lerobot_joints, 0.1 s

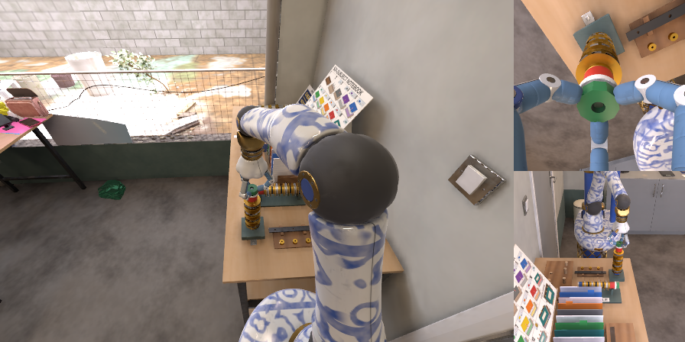R joints -23 15 -6 98 2 67 164, 472 138 234, 0 1 -100, -84 -54 0, 31, tips 0 -25 132, 20 11 132, -20 11 132. Torso joints 504. Base. Camera 23 146 735, 73 -4 -68, -5 -100 0
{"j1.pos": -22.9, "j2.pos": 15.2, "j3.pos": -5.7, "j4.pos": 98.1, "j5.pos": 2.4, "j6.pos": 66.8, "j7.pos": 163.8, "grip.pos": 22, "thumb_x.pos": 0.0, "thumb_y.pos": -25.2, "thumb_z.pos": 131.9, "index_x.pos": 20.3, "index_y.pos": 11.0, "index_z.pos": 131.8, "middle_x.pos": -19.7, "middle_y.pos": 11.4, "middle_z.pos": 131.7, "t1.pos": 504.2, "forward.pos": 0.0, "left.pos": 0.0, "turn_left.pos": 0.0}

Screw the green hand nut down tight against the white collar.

{"j1.pos": -22.9, "j2.pos": 15.3, "j3.pos": -5.6, "j4.pos": 97.9, "j5.pos": 2.3, "j6.pos": 67.0, "j7.pos": 163.6, "grip.pos": 27, "thumb_x.pos": 0.0, "thumb_y.pos": -28.7, "thumb_z.pos": 132.4, "index_x.pos": 23.0, "index_y.pos": 13.1, "index_z.pos": 132.5, "middle_x.pos": -22.6, "middle_y.pos": 13.7, "middle_z.pos": 132.1, "t1.pos": 504.3, "forward.pos": 0.0, "left.pos": 0.0, "turn_left.pos": 0.0}
